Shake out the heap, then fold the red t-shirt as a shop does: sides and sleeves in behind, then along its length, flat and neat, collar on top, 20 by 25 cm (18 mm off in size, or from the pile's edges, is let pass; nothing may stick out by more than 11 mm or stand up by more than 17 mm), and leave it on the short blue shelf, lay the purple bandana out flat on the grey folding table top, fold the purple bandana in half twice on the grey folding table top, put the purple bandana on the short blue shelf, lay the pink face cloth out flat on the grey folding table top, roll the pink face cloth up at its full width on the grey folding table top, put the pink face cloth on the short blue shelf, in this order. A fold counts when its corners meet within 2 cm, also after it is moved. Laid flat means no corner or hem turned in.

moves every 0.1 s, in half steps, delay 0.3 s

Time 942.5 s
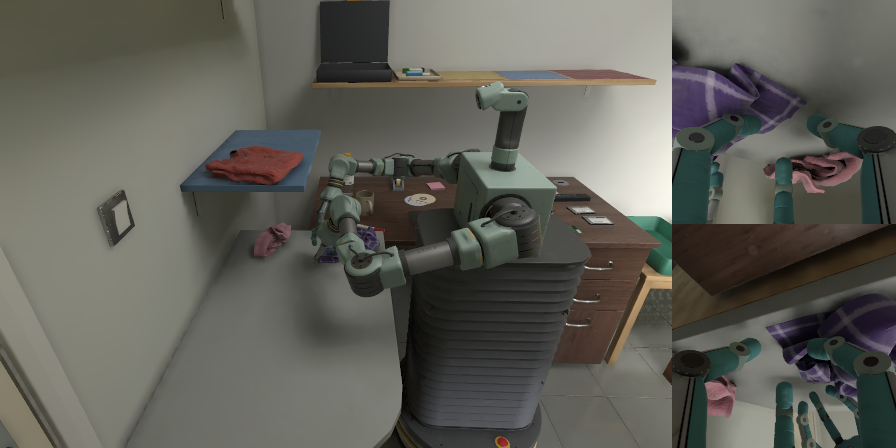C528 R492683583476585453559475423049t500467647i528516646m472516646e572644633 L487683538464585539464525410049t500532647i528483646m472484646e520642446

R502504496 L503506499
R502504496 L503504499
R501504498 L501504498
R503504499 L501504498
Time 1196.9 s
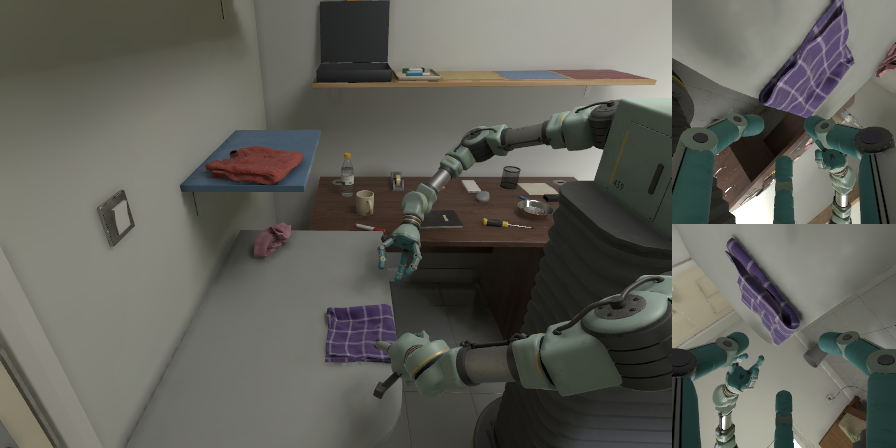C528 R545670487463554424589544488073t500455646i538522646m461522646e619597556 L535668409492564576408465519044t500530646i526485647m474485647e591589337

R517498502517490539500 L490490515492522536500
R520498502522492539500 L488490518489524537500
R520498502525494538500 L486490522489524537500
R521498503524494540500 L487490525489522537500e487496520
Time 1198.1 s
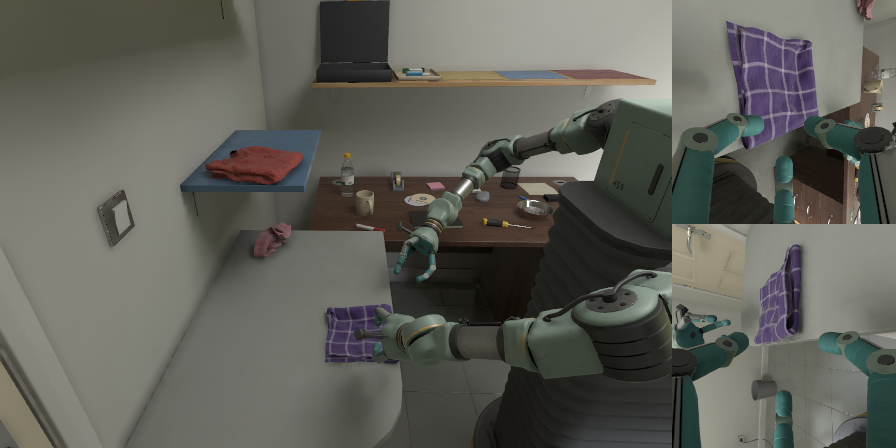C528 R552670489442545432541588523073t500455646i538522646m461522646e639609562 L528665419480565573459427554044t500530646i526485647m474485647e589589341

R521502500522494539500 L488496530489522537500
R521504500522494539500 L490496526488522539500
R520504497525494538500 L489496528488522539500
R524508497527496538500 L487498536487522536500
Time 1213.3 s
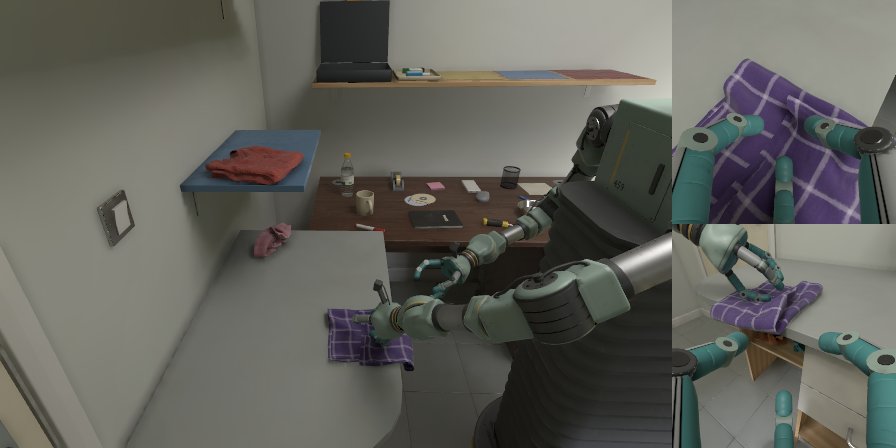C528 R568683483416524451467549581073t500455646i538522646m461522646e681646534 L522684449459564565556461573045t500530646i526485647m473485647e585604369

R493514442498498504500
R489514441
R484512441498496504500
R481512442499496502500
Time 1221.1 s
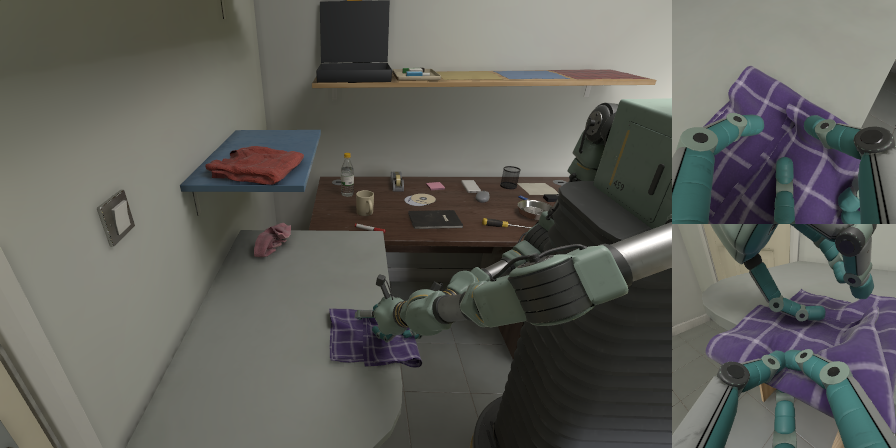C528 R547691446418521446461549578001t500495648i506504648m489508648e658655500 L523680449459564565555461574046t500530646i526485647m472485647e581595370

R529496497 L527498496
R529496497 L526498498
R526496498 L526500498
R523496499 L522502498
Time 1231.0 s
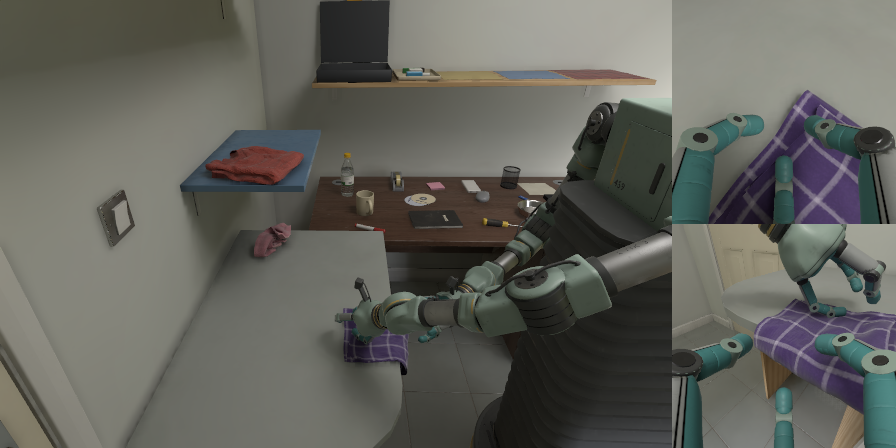C528 R557687446418521446461549578066t500459647i535521647m464521647e661653514 L510684451456565562552462577044t500530646i526485647m474485646e587610382

L493498505499496502500m497497501
L495498504499496502500
hold
hold
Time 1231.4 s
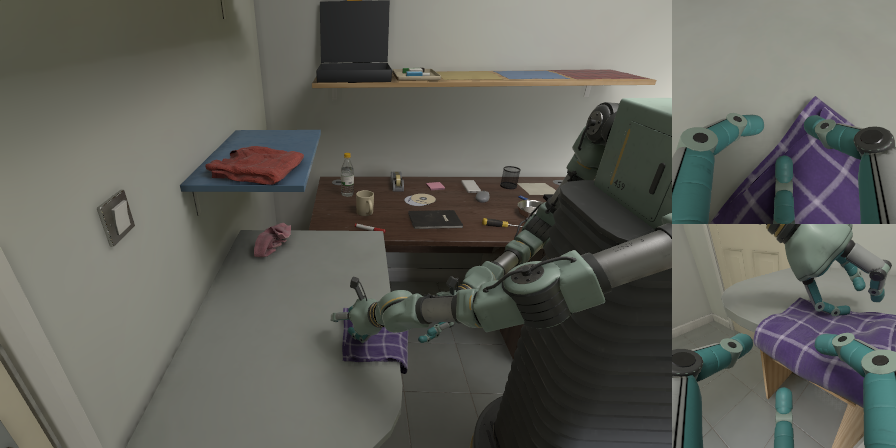C528 R557687446418521446461549578066t500459647i535521647m464521647e661653514 L507684452454565561549461578044t500530646i526485647m474485646e588611386

hold
L504498500
Rt500497500i503502500m497502500 L504496500t500504500i504498500m494494501
R503496499t500496500i504502500 L504484500t500513500i511493500m485489500
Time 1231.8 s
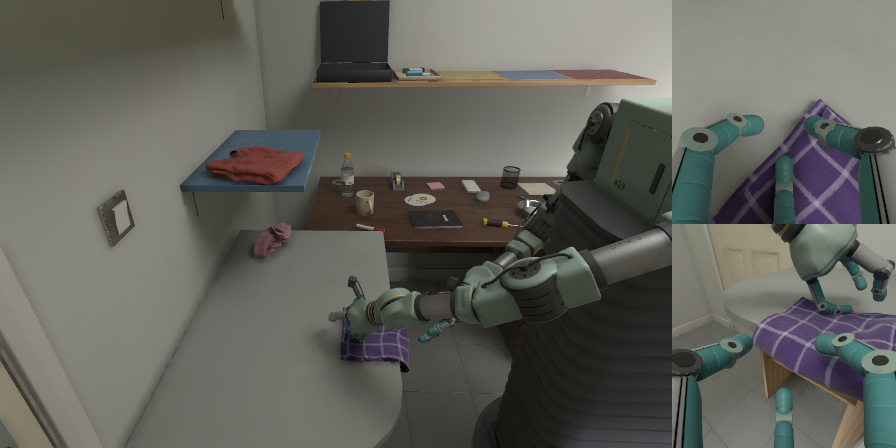C528 R557687446418521446461549578066t500459647i535521647m464521647e661653514 L506684453453565559548462579044t500530646i526485647m474485647e588610389

R507496499 L505470498t500514500i512493500m481487500
R511498504 L511456488504498505500m480487499
R518498510500502500500 L523450474508498507500m485490499
R518498517 L536456456511496508500m490494499
R516496520500504500500 L547466443511498508500m503503500
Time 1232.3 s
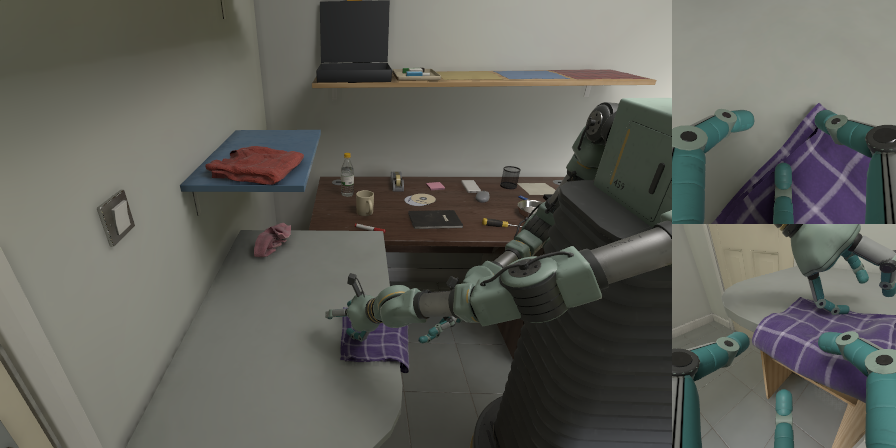C528 R557687446418521446461549578073t500455647i538522647m462522647e661653514 L505681453453565559548462579069t500543647i536479647m463478647e587609387

R512498525 L554476438510498508500m508506501
R510500528 L557482438509496505500m509506501
R509500530500502500500 L557486438507496504500
R506498531 L556490439507496504500m503502500
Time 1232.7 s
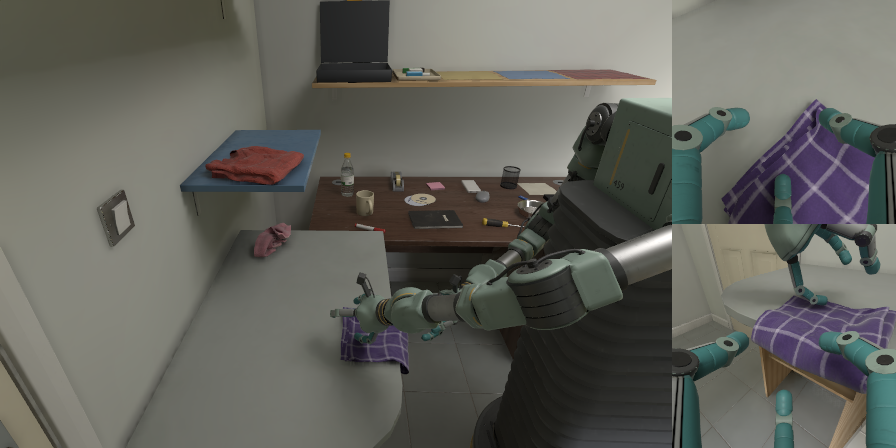C528 R559687448418521447462549578073t500455647i539522647m462522647e665653515 L509676447449560562548461578081t500545646i538478647m452471646e583599372

R506500531498504499500 L558492440508498507500
R504500530 L562494445510496508500e526512423
R506500526500504500500 L565496447509494509500e534522421
R504500525500504500500 L568498451510492510500e538528425
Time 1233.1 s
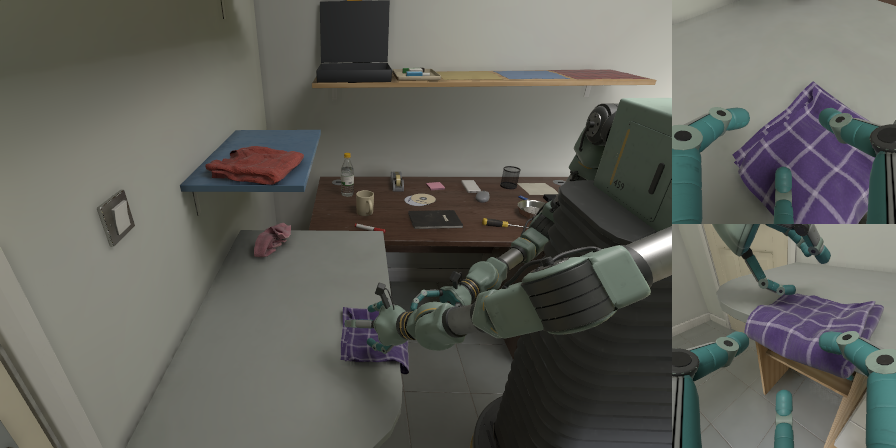C528 R561687453417521448463549579074t500455647i539522647m462522647e668653516 L519673435445555563547458578074t500545646i539478647m461477647e582591361

R504500525500504500500 L568500455509492512500
R503500524500504500500 L569500458511492513500
R505504523500504500500 L570502459511492513500
R504504525500504500500 L573504462512490511500
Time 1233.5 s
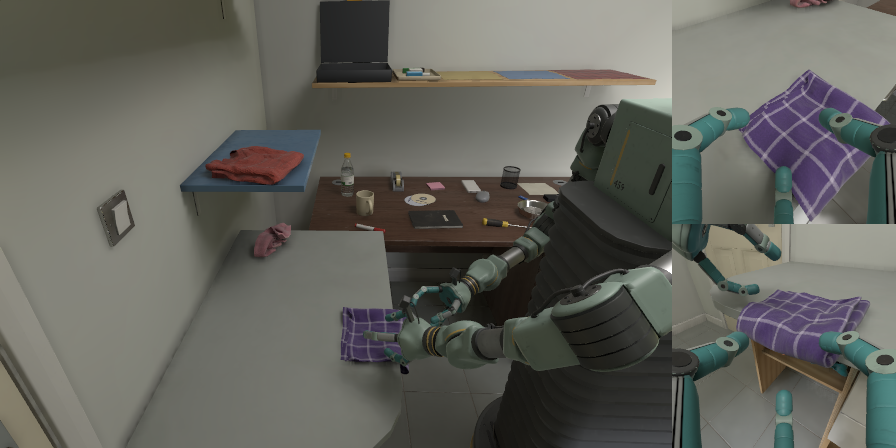C528 R561688458416521450465549580074t500455647i539522647m462522647e671653517 L529673426440549564547456577074t500545646i539478647m461477647e587592347

R504506525500504500500 L575506468514490512500
R502506526500506500500 L577510476515490515500
R502506522 L574520490514490517500
R500506516 L570534502512490516500
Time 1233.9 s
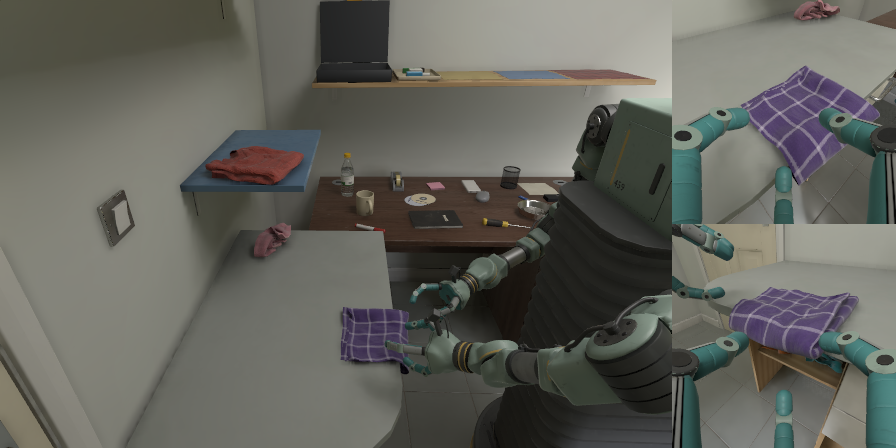C528 R562689462415521452467549580074t500455647i539522647m462522647e674653515 L540674419434540563546455577074t500545646i539478647m461477647e594598337

R499504511 L560548515513490514500e539578521
R497506510 L550558521511492513500
R496506507 L536564526509492512500
R493506505 L521566528508494511500
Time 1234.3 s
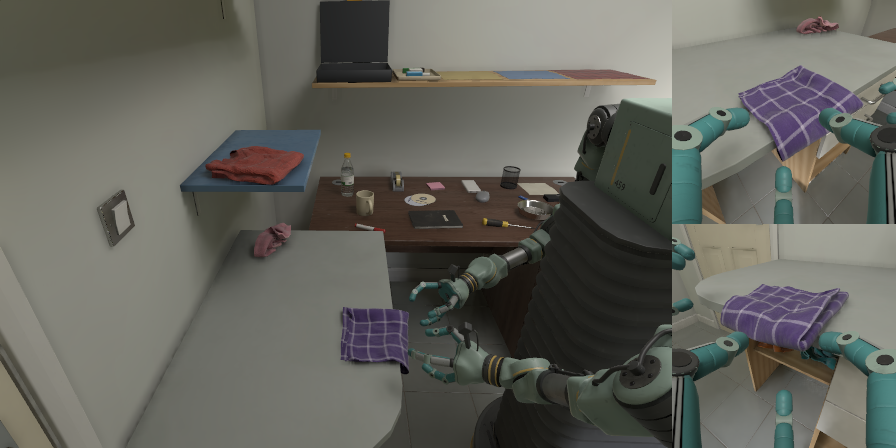C528 R562690465414521454469549581074t500455647i539522647m462522647e676654513 L552678417427530562545453576074t500545646i539478647m461477647e603608332

R491504500 L506556526
R489502494 L496542523503498504500
L492520514
L496508507
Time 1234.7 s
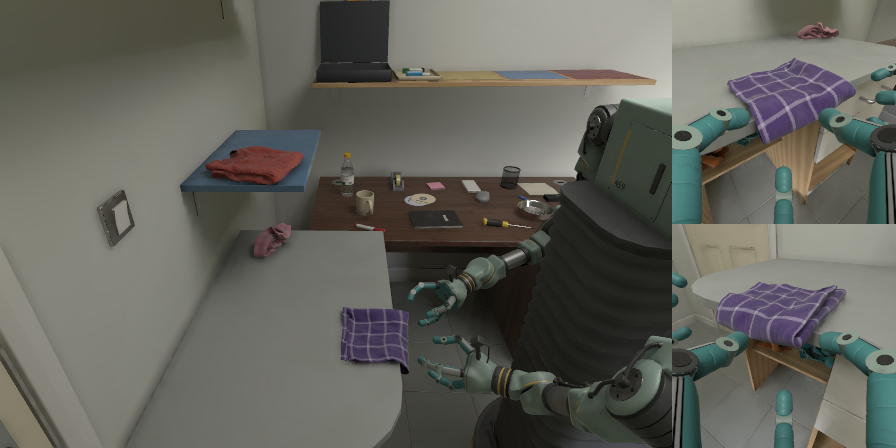C528 R561691467414521454469550581074t500455647i539522647m462522647e676654511 L557688421423521560545451575074t500545646i539478647m461477647e609621339

hold
hold
R496496498t500496500i503502500m496502500 L495496504t500504500i504498500m497499500
R489496496 L486494508
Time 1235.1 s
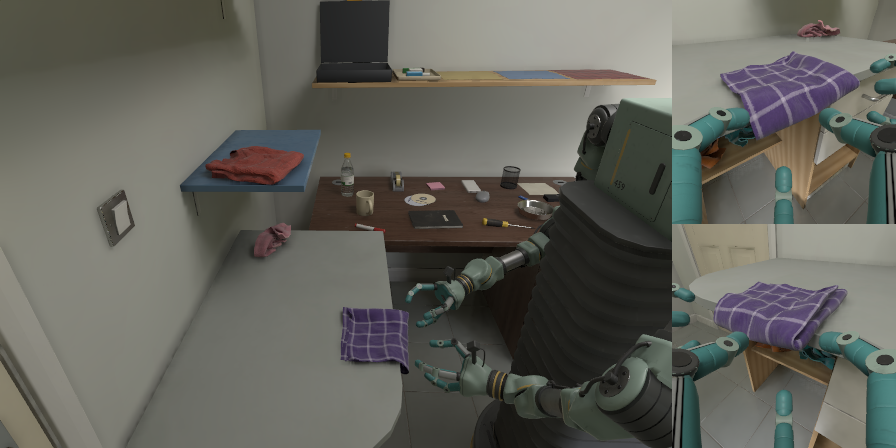C528 R559692466414521454469549581074t500455647i539522647m462522647e674655510 L556693423422520560545451575074t500545646i539478647m461477647e610626344

R477496492501498503500 L476492514i503498500
R468496487 L469490519499500497500
R463496484 L465492522
R462496482 L464492524
R463496480 L465496526
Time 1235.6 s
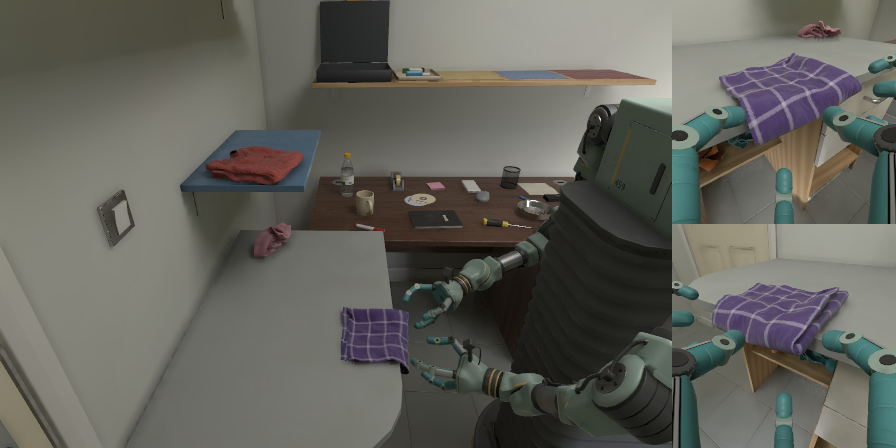C528 R557692465414521453468549581080t500451647i541524647m458524647e672655510 L554692425422520560545451575080t500548646i542476647m459476647e609626345

R464498478 L465494526
R468496483 L471496523
R475498487 L479496518
R486496492 L490498510
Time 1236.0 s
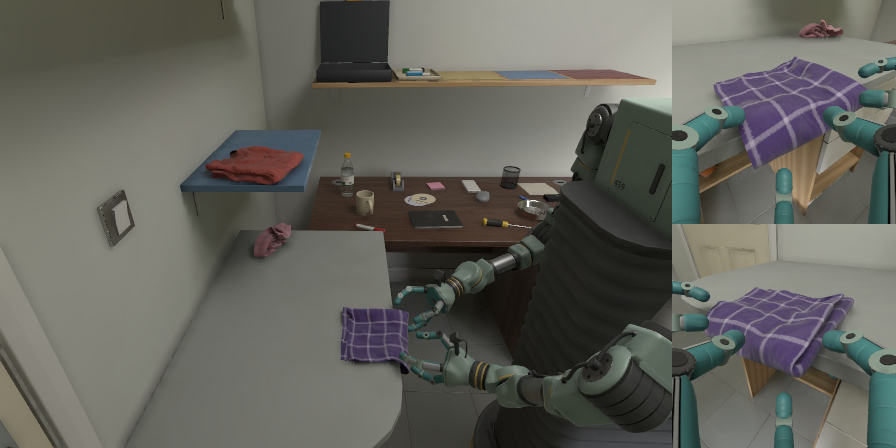C528 R550691462414520453467549581081t500451647i542524647m458524647e666655506 L548691429423521560545451575081t500548646i542476647m459476647e606625349

hold
L499496502
hold
hold
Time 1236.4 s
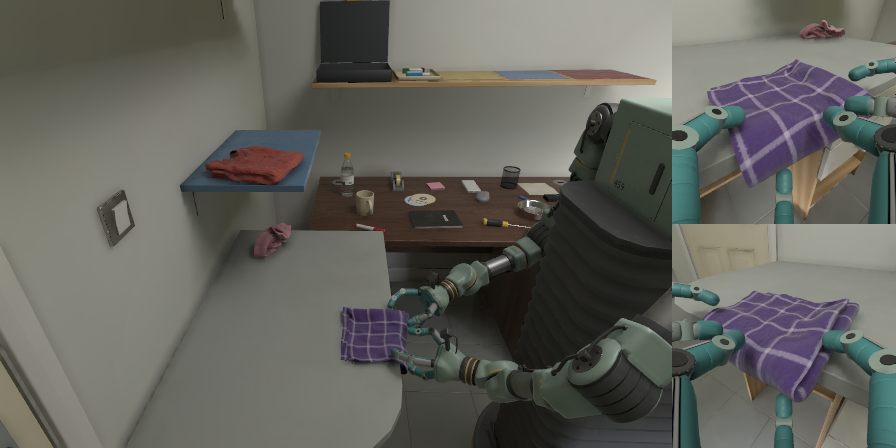C528 R546691460414520453467549581081t500451647i542524647m458524647e661655504 L544691431423521560545451575081t500548646i542476647m458476647e604625353

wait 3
L502498501
hold
hold
R500498500t500504500i497498500m504498500 L500498500t500496500i496502500m504502500
Rt500505500i496497500 L498496499499498502500t500495500
R498498499t500505500i496497500m504498500 L496496498t500495500i496503500m504502500
R498496499t500505500i495497500m504497500 L496496500t500495500i496503500m504503500e493498508
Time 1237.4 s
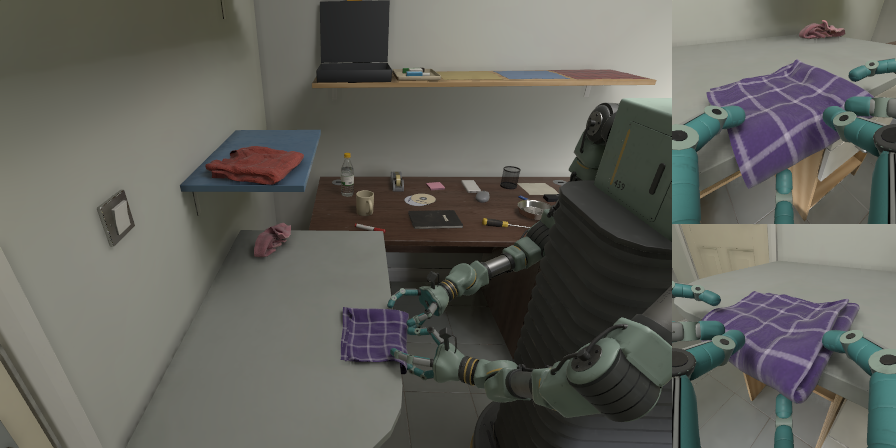C528 R546691460414520453467549581081t500451647i542524647m458524647e661655504 L544691432423521560545451575080t500548646i542476647m459476647e604625353

R497496501t500506500i495497500m504497500 Lt500495500i496503500m504503500e492496510
R497496501t500506500i495497500m505497500 L497498501t500495500i495502500m505503500
Rt500506500i495497500m505497500 Lt500495500i495502500m505502500
Rt500506500i495497500m505497500 Lt500495500i495502500m505502500
